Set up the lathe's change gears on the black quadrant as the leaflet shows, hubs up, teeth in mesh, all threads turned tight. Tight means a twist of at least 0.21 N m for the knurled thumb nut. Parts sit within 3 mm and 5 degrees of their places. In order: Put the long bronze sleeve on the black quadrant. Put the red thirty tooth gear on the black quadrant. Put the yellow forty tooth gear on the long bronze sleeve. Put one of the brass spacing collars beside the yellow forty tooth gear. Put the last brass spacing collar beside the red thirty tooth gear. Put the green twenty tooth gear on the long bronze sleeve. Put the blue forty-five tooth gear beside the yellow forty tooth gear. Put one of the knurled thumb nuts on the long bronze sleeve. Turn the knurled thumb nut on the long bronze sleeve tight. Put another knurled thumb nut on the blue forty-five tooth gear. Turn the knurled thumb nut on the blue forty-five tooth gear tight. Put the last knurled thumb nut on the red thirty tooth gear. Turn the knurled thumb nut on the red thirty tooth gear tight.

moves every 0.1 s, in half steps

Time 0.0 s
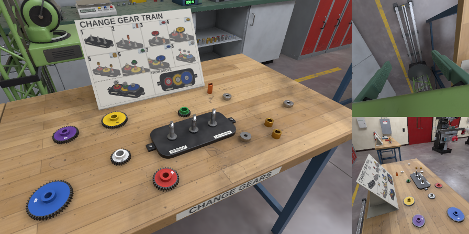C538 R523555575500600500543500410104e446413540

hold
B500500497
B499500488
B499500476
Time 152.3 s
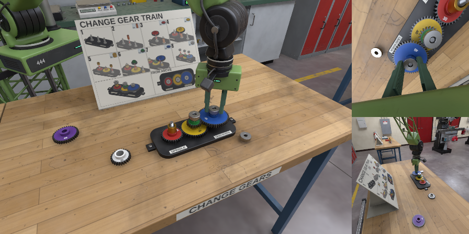C538 R526598372500600500405500530030e460448410

R501500502500582500500
R500500500500582500500
R499500498500582500500
R500500500500580500500
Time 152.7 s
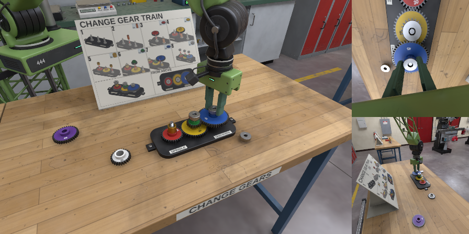C538 R526598372500600500438500579030e460448410

R500500500500556500500
R500500500500524500500
hold
hold
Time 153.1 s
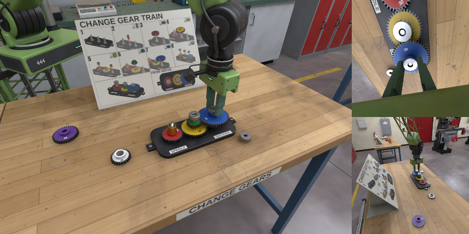C538 R527598372500600500453500588030e460448410

R500500500500534500500
R500500500500568500500
R500500500500566500500
R500500500500534500500
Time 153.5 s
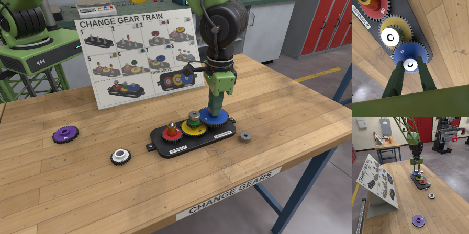C538 R527598372500600500486500599030e460448410

hold
hold
R500500500500502500510
hold
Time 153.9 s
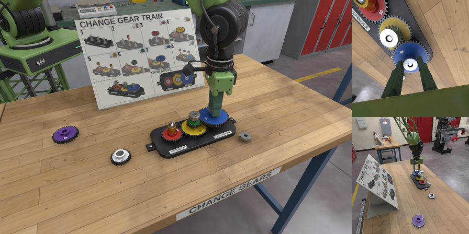C538 R527598372500600500491500600037e460448410

hold
hold
R500496500
R500480500
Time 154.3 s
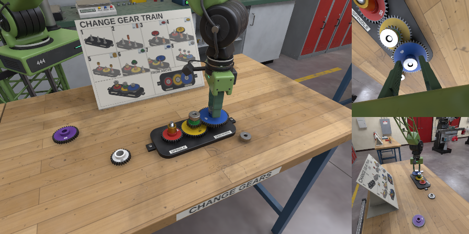C538 R527598372500600500491500600040e460448410

R500460500
R503454498500496500500
R509460495500488500500
R512474493500478500500
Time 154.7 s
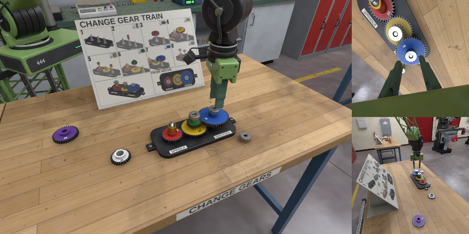C538 R528589372500600500485500599040e457443412

R514482492500470500500
R515490491500464500500
R520496490500462500504
R521500489500462500500
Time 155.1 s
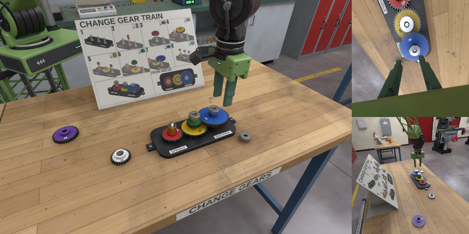C538 R531587370500600500459500591043e458444412

R520504487500464500506
R519506488500464500500
R519506488500462500503
R520506490500462500500
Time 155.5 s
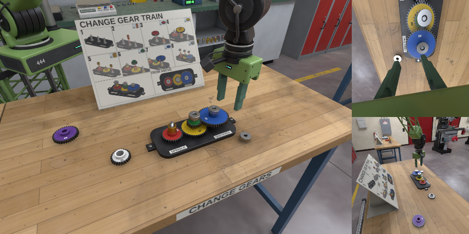C538 R535588368500600500438500579049e460447410

R519508488500464500500
R519508488499464498500
R519508488499464498504
R520508490500464500500
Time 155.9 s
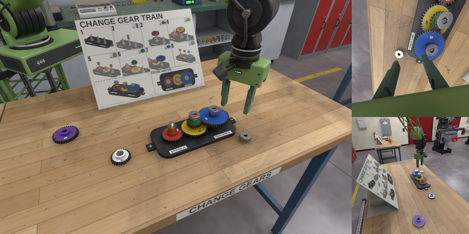C538 R539589365500600500419500559053e462451409

R518508491500462500500
R515510491500462500500
R517510490500464500500
R517514490500464500500
